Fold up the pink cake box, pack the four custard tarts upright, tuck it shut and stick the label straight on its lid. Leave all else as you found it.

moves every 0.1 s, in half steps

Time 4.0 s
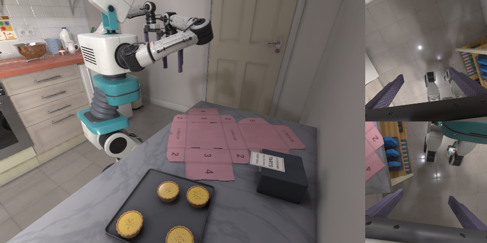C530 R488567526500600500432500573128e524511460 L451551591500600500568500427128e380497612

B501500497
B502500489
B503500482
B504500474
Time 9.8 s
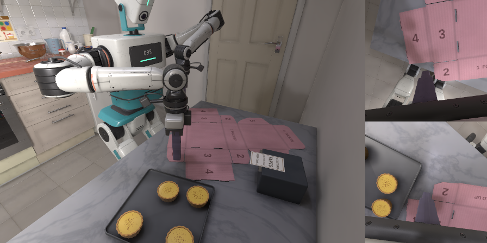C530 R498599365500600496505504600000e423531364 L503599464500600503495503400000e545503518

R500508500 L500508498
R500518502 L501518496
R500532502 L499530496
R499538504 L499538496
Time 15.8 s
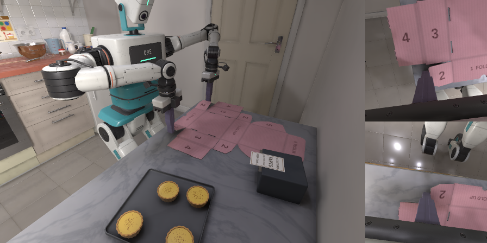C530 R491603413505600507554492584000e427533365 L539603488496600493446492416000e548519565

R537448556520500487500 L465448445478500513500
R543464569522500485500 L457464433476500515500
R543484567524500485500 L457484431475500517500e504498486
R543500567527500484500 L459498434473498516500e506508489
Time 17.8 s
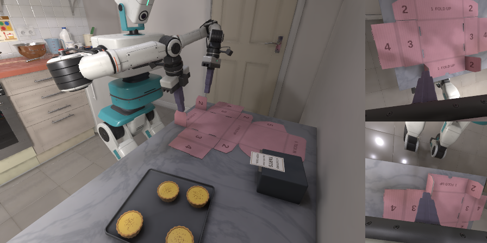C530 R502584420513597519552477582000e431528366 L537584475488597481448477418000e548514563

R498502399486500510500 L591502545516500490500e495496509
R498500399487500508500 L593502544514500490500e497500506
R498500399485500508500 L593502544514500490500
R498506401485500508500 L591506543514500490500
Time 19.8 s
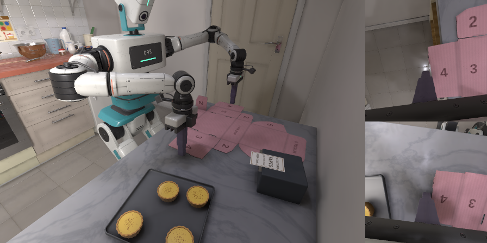C530 R502608380498600498555503584000e430535366 L575608492502600503446503416000e551521560

R507504511 L493502489
R506496513 L493496489
R507484511 L495486491
R507472509 L493472491
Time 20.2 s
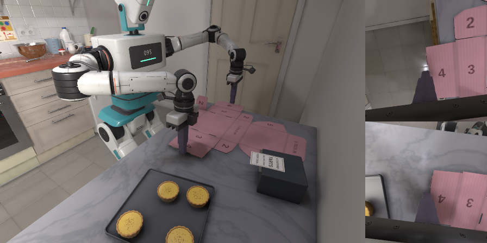C530 R503606381497600497555504584000e432534366 L575606491502600504446505416000e551521558

R510462516 L490460484
R515456522 L487454478
R518454529 L482456471
R520460531 L480460469e498476484
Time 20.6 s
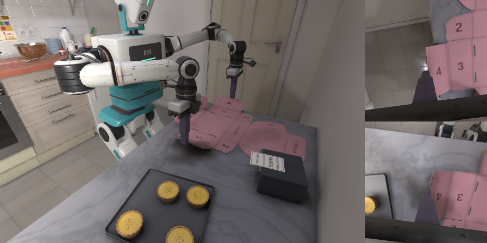C530 R505596384497600496555505584000e434531367 L572597488503600504446505416000e550518557

R513476520505498497500 L487474480495500503500
R503492505507498495500 L498492498493500505500
R490510484509500493500 L512512518491500505500
R482526471511500492500 L520526529489500507500
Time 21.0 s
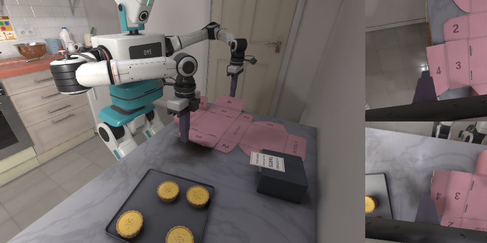C530 R504596383501600501554499584000e432530366 L573597489500600500445500416000e550517559

R482544471 L518544529491500505500
R485554478 L515554522
R490548486 L510548516
R495532493 L503532507
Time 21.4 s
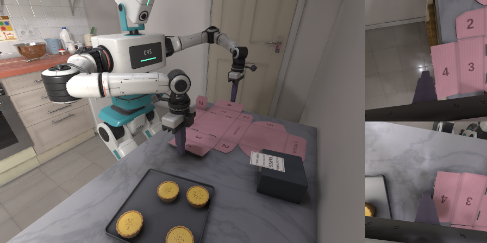C530 R501606379502600503554496584000e426536364 L576607494498600497445496416000e549523564

R505514507502500498500 L495514493498500502500
R512500518505500497500 L488502482495500503500
R515486520509500495500 L487484478491500505500
R515470520511500492500 L487468478489500507500
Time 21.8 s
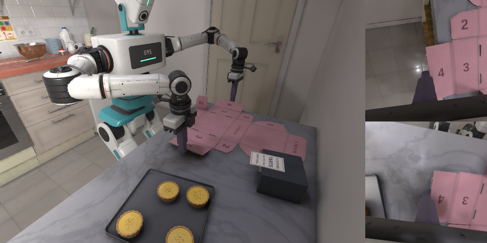C530 R504605382504600507554491584000e427537365 L574606491495600493446491416000e550523564

R518444529516500490500 L482444471484500510500e492484511
R525426540520500489500 L475426460480500511500
R533422551518500488500 L469420451482500512500
R540424560516500488500e519472507 L462424442484500512500
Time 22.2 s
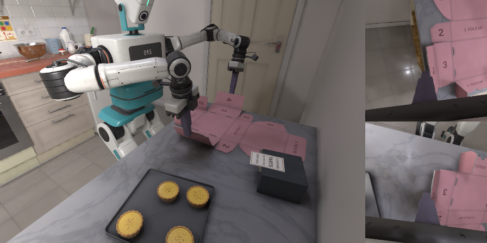C530 R509590391513597520553477582000e426534365 L568590482487597480447477418000e548520565

R546434571514500490500 L454436429486500510500
R550448576513500492500 L450448422487500508500
R553466582515500492500 L447466416487500508500e507484463
R554482587516500490500 L446482413484500510500e507488463
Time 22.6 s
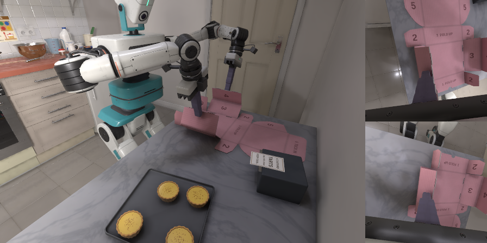C530 R520580408519594529551465579000e435530368 L557580465481594471449466421000e550516558

R553500582516500488500 L447500418484500512500
R548512574516500490500 L452512426484500510500
R533516551511500493500 L467514449489500507500
R517508525 L483508475
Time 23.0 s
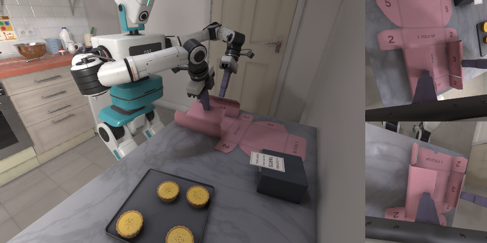C530 R529581421524589538549455575000e442533371 L548581451476590463451456425000e552517551

R495490493493500503500 L503490507505500497500
R478472467484500510500 L522472533516500490500
R466458443478500515500 L538458556522500485500e488460502
R458454425473500516500 L551454568527500484500e485458504
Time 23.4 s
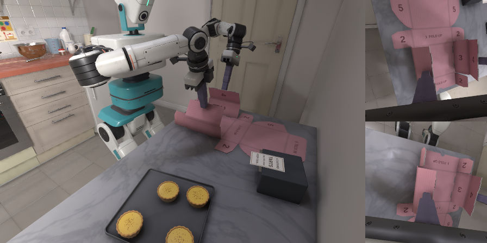C530 R524574413517595526552469580000e443527372 L554575460483595474448469420000e550513551

R459462417473500516500 L561462571527500484500e488468502
R470478415475500517500 L566478562524500485500
R501492419480500513500 L572492531520500487500
R534500428484500510500 L579500499516500490500
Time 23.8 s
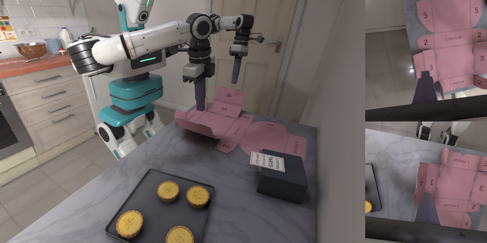C530 R521570395507599510554488583000e443520373 L569570469493599490446488417000e549508549

R558504432487500508500 L586506476513500492500
R570508433487500508500 L592510467513500492500
R563526442487500506500 L579526467512500490500
R547546456489500505500 L560548474509500491500e501520434
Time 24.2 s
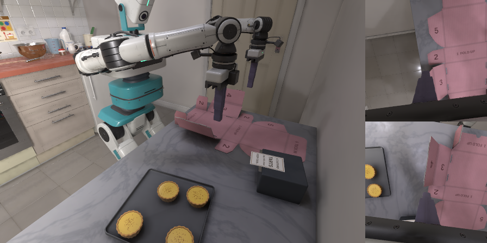C530 R534574382500600502555498584000e458520384 L587575463498600499446498416000e550510530

R526572475492500503500 L532572486505500493500e505522466
R509592491494500501500 L511590495503500494500
R500596500496500501500 L500594502503500496500
R496586501496500499500 L495586503502500498500
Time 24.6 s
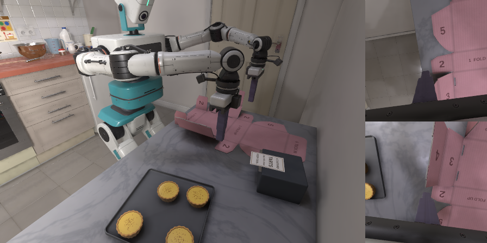C530 R536593380498600498554503584000e462528386 L589593462501600503446503416000e552516526

R497562504498500500500 L495562503
R498538502 L498538502500500498500
R500516502 L500516500
hold
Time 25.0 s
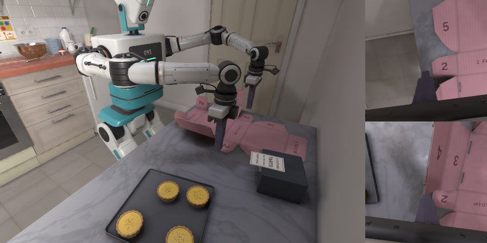C530 R535601380498600497555503584000e461533384 L589601462502600503446504416000e553520526

R500500500
L500500500
R500502500 L500502500
R502510500 L500510500
R502520500 L498520498
R504528501 L498528498
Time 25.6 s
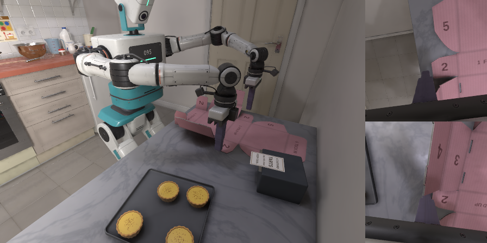C530 R535603380498600498555503584000e461534385 L589603462502600503446503416000e553521526

R506532503 L499532496
R505524505 L499526494
R507512507 L497514492
R507502509 L493502489
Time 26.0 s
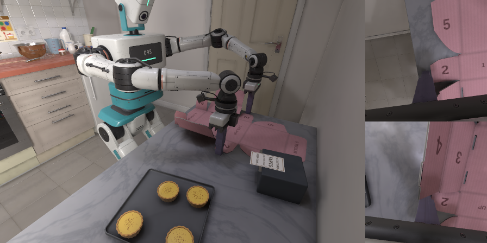C530 R537608381498600498555503584000e463536386 L588608461502600503446504416000e553524524

R507496511 L492496487
R505484507 L493484491
R507472509500498500500 L493472491
R510462516 L490462486
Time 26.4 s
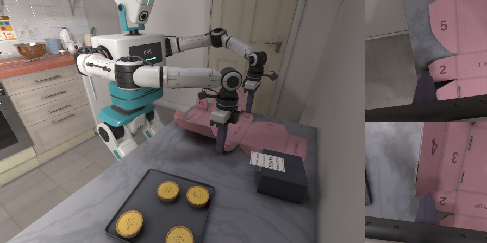C530 R537605382497600496554504584000e464535387 L587605460502600504446504416000e553522523

R511458520 L488458482
R511464520 L488464482498500502500
R506478513 L493476489
R495500495505500497500 L505498507495500503500
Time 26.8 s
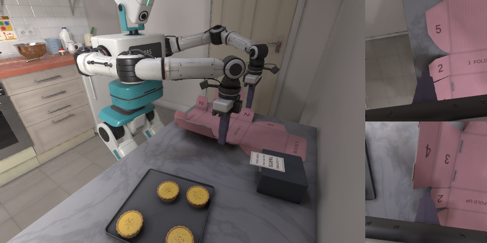C530 R539598384497600496554505584000e465531389 L586598458502600504446504416000e552519522

R485518478507500495500 L515516522493500503500e506504527
R482534473507500497500 L518534527493500503500
R487542480505500497500 L513542520495500503500
R493538489503500496500 L507540511497500504500
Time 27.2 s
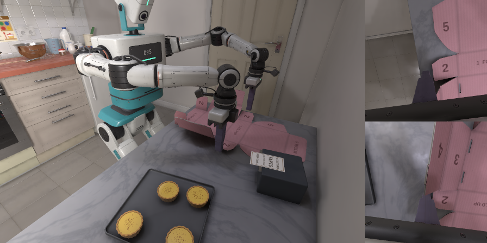C530 R536604379500600500554499584000e460535383 L589604462500600500446499416000e554522527

R498530498502500498500 L502528502498500502500
R507516509504500499500 L495514491496500501500
R512502518505500497500 L488504484496500501500
R513488520505500497500 L485490478495500503500
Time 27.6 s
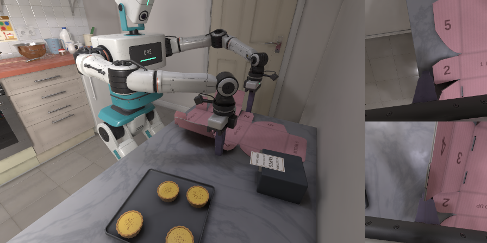C530 R537608381502600503554496584000e460537383 L588608461498600497446496416000e554525528

R513476520507500497500 L485476478493500505500
R516458527511500493500 L485456476489500507500
R525444540516498488500 L475444460482500510500
R536448558520498487500 L465448445480500513500
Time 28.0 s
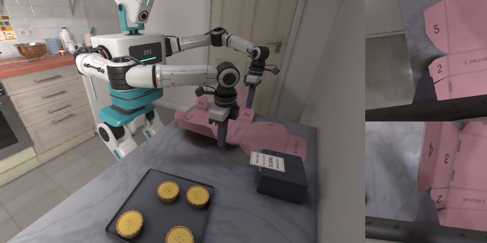C530 R540599385507599510554488583000e460534383 L585599456494599490447488416000e554522529

R543464569522500487500 L457462431478500515500
R545486567524500485500 L457486431476500515500e501506494
R543498565527500482500e504516503 L457498433473500516500
R540518562527500484500 L460518438475500517500
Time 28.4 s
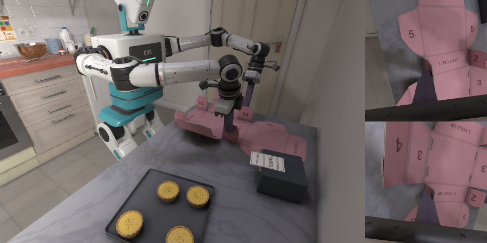C530 R549594400518594528551467579000e462536385 L576595442482594472449467421000e554524527

R537532556522500485500 L465534445478500515500
R528540544516500490500 L474540458482500510500
R520540531509500493500 L482538471489500505500
R511534520 L486532482
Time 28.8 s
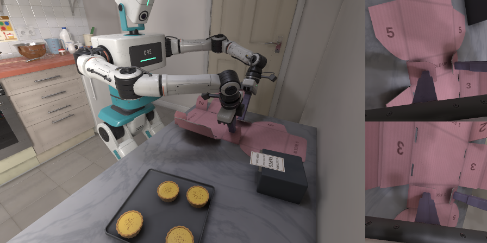C530 R555602410525589539548454574000e463543387 L570602432475589461452453426000e555532526

R507522511 L492524489
R500502502498500502500 L498504498502500500500
R497482493495500503500 L505484507504500499500
R489456480493500505500 L514454518509500495500
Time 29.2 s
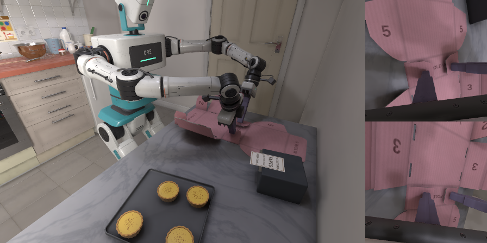C530 R556603411524589538548455575000e464543387 L569604431475589462452454425000e554532525

R480432469489500507500 L520430529511500492500
R477424462482500510500 L523424536516500488500
R477430464480500513500 L523432538520500489500e489446494
R482448473484500510500 L518450529516500490500e489454492
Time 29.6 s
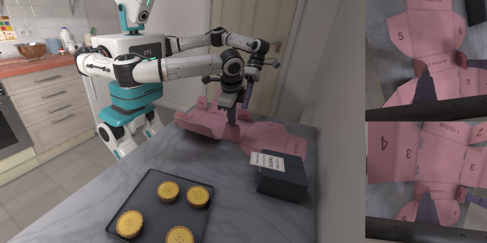C530 R551588403518594527551467580000e464532387 L574588439482594472449467421000e553521525

R489470480491500507500 L512468518511500493500e493476493
R493488489 L505486509e497490495
R498496498
hold
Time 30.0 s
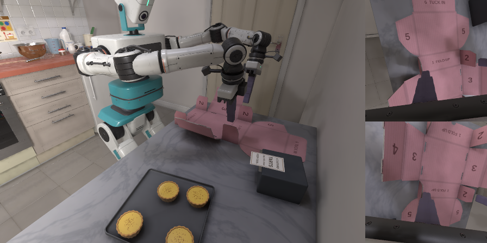C530 R549584401515596523552472581000e465529388 L575584441485596477448472419000e552518524

hold
hold
R494502511500506502540 L500500500500500500540
R486502526502516502500 L500500500500498500540
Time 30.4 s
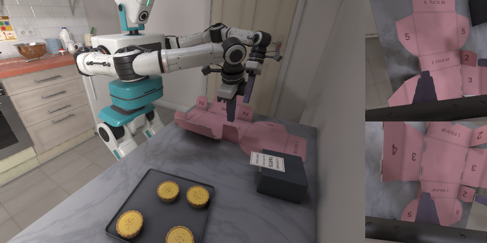C530 R549584402515596523554472580000e464529388 L575584441485596477448472419000e552518524

R473500545501528504500 L500500498502492500540
R460500565503542507500 L498500498504482501540
R449500586505554509500 L497498495506464501540
R442500597507560511500 L497498495508448501540
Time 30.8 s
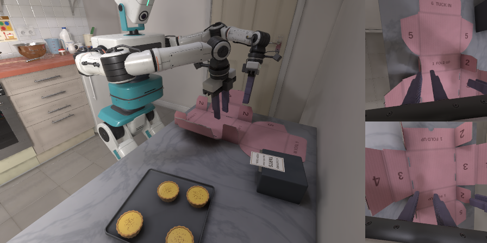C530 R541584415518596520576474559040e457528381 L575584441488597478461475411034e552516524

R439498602507564511500e485474492 L495498495512436504540
R439500602507564511500e494470501 L495498493512428504540
R439500604507564511500e506468513 L493500493512426504540
R439500604507564511500 L493500495514426504524
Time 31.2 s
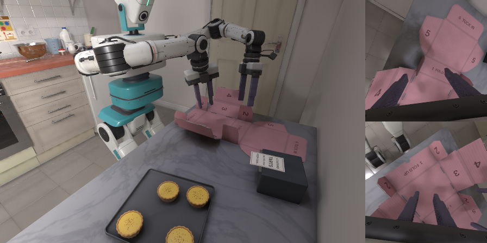C530 R527584438519597515596479516040e456521381 L574584439496598482512483402114e550512521

R439500604507566511500 L493498495514424504500
R439502602508566511500 L493496495514424504500e481476465
R439502600507564511500 L490498497514426504500e479478463
R444504597507558509500 L490500497512430502500
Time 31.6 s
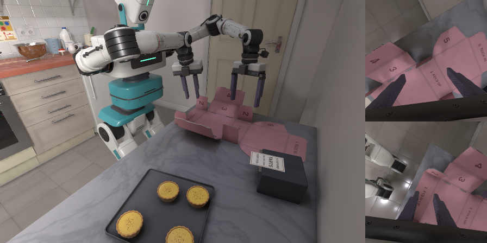C530 R514584461518598510594486467040e462514390 L572583438501600492564493423117e546507514

R464516586505546507500 L492508497510440501500
R485532575503532507500 L494516497508454501500
R505546563503516505500 L496540497504472503500
R516552555 L500562500502488502500
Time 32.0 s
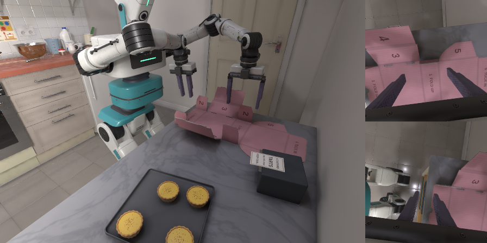C530 R509591478515598508583491445040e471513403 L571587438501600499587498450117e544508508

R517542539 L500574500
R511526524 L498574498500500498500e515544496
R505512509500500498500 L500558500e512536500
R502504502 L500536500
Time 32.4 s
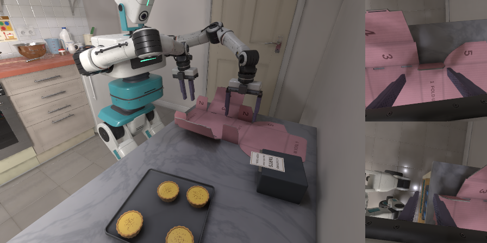C530 R512597484516598508583491445040e475516409 L570603438502600500588498452117e546516507

L500516500
hold
hold
hold
L500506500
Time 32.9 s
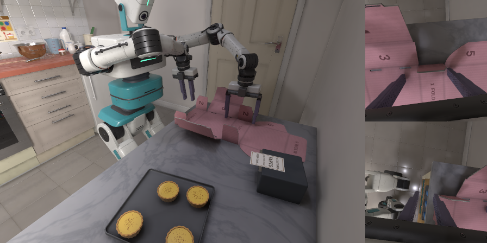C530 R512597484516598508583491445040e475516409 L570605438502600499587498452117e547517507

R502500500 L500514500
R511498495 L500520500
R520498491 L500524500
R522498487 L500524500
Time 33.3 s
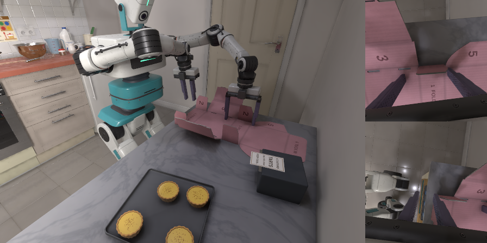C530 R514597483516598508583491445040e475517409 L570607438501600499587498452117e547519507

R522496485498502498500 L500530500
R527488484497502495500
R533480478493502491500
R545478470492502489500
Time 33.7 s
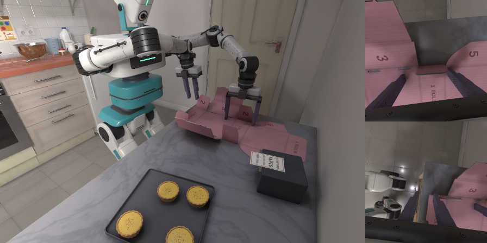C530 R518594480519598506582487445039e475515409 L570607438500600500587500452117e547520506

R556480463490504486500
R567488455488506482500
R570498451488504482500
R562506448485506478500e497484508
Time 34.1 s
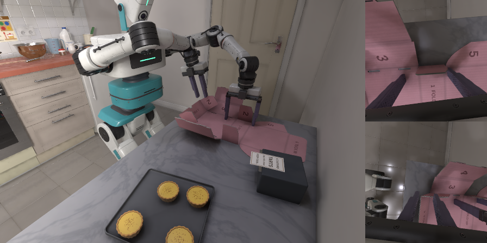C530 R530589473531595498579473444040e474512409 L570607438500600500587500452117e547520506

R551510451484506473500
R530506460489504478500
R510504459498502488500
R491504452511500493500
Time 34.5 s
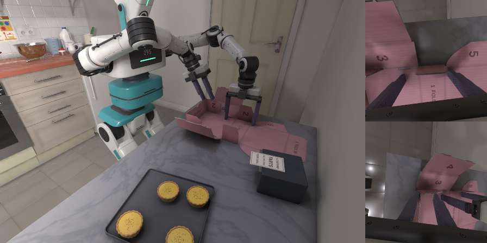C530 R537591464545589491572458444040e472509407 L570607438500600500587500452117e547520506

R475508446522498499500
R476518458531492506500
R481530477538488514500
R483538490548484519500
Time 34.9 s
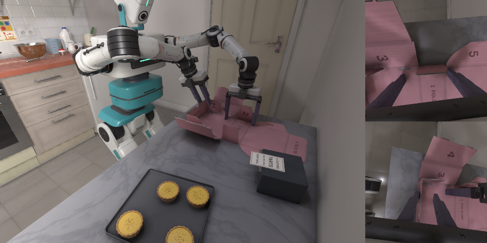C530 R531594457541590514576474441040e461517388 L570607438500600500588500452117e547520506

R485540494552482519500
R491532495540486514500
R494520497525490510500
hold
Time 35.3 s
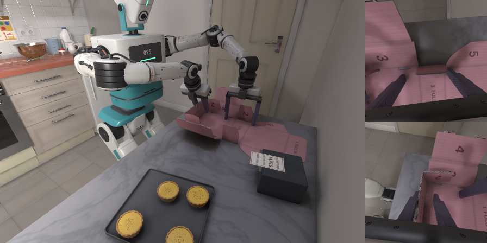C530 R528600456528585544584500446040e453533377 L570607438500600500588500452117e547520506

R502504498504500501500
R502502498502500500500
hold
hold
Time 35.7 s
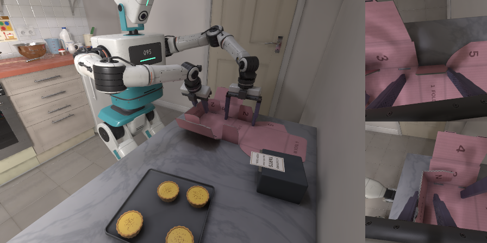C530 R528600456528585545584501446040e453534377 L570607438500600500588500452117e547520506

R504502499500500500460
hold
R502502498
hold
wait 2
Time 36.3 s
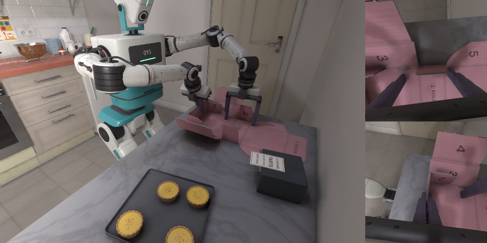C530 R528600456528585545584501446003e453534377 L570607438500600500588500452117e547520506

hold
R502506498
R502508500
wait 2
L502518500
L502506500498500498500
L504486501498494498500
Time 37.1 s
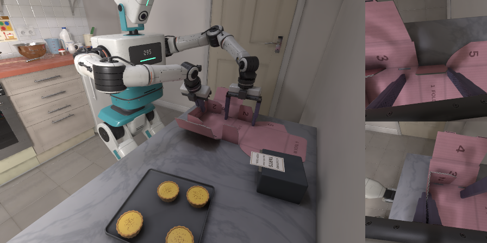C530 R528600456528585545584501446002e453534377 L570607438500600500588500452117e547520506

L506462503496486499500
L509448505496478501500
L511454508497472506500
L501470510497478504500
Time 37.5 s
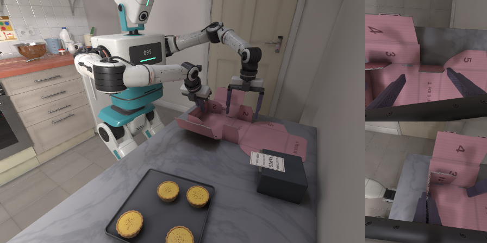C530 R528600456528585545584501446002e453534377 L572598439499600498594500466117e547515509

L490486511498488502500
L488496510
L489500508
L489492508500500502500
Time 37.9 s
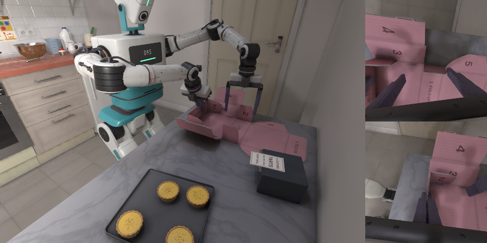C530 R528600456528585545584501446002e453534377 L570596441499600496596500471117e548512513

L482482512501500504500e498484514
L473476516499500508500e497476518
L467472522499500508500e500478530
L462474525499500508500e503484535
